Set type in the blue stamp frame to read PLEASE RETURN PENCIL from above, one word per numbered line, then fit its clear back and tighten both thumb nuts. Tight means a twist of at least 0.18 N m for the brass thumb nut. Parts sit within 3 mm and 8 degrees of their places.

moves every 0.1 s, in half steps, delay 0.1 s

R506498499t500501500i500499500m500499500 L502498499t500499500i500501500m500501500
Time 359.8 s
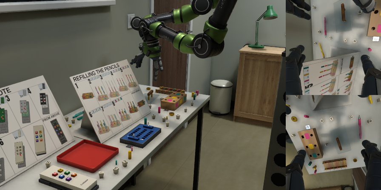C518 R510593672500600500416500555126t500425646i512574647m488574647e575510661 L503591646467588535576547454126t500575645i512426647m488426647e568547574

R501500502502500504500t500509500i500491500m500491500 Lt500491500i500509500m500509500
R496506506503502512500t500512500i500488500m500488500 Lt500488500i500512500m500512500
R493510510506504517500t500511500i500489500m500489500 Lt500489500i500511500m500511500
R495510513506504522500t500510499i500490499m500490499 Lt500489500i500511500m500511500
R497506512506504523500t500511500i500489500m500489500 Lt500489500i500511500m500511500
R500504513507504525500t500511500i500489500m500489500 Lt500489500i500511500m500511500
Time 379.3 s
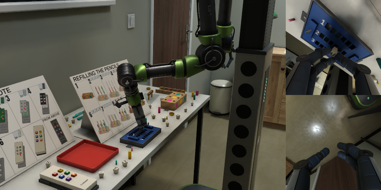C518 R636612765500600500413500451018t500482646i512517646m488517647e605558672 L501631564532593480493523597002t500512645i512487646m488499645e568557565

hold
L501500497
L501504497497502495500
L501508497497506488500
L499510498496508486500
L499510498496508486500
L501512497498504490500
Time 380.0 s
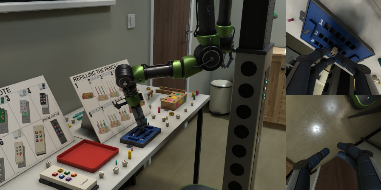C518 R637612765500600500413500451018t500482646i512517646m488517647e605558672 L501632564536591478497525597002t500512645i512487646m488499645e565557565

L502514499
L502514499
L502512499
hold
hold
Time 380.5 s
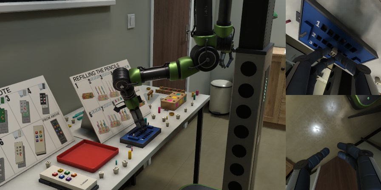C518 R636612765500600500413500451018t500482646i512517646m488517647e605558672 L501635564539589476500526597002t500512645i512487646m488499645e562558564

hold
hold
Lt500499500i500503499
Lt500499500i500501500
Lt500502500i500498500m500498500
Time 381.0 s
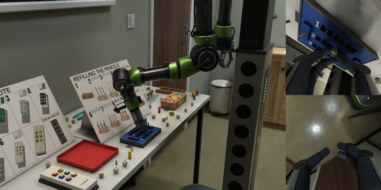C518 R636612765500600500413500451018t500482646i512517646m488517647e605558672 L501635564539589476500526597002t500512645i512487646m488499645e562558564

Lt500503500i500497500m500497500
Lt500504500i500496500m500495501
Lt500505500i500495500m500490501
Lt500503500i500498500m500488501
Li500501500m500490501
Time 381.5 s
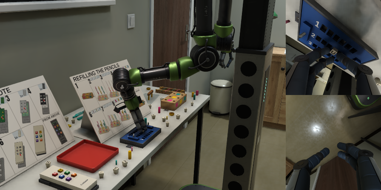C518 R636612765500600500413500451018t500482646i512517646m488517647e605558672 L501635564539589476500526597011t500516645i512483647m488494645e562558564

Li500501500m500493501
Li500501500
R488502479 L499496498
R465506443499496503500 L499488498
R441512406498492505500 L503474507500502500500
